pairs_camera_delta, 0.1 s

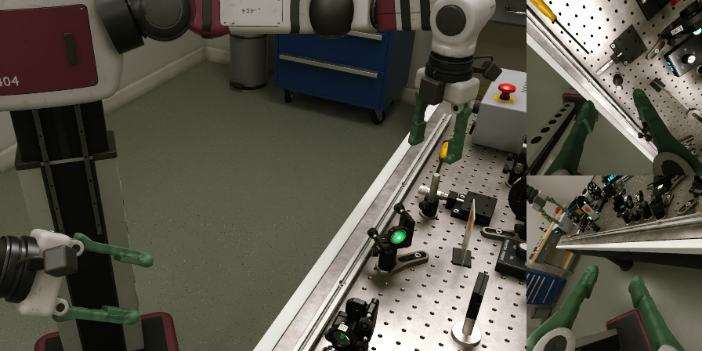R -155 130 666, 78 26 57, -21 97 -15, 50. L 279 -51 922, 0 85 53, 60 43 -67, 59. Camera 582, 1 -85 -53

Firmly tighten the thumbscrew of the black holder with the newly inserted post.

R: position x=+0 y=+0 z=+0 rotation rx=-0.2 ry=+0.0 rz=+0.0 | L: position x=-12 y=-17 z=-7 rotation rx=+0.0 ry=-0.2 rz=+0.3 grip=+12
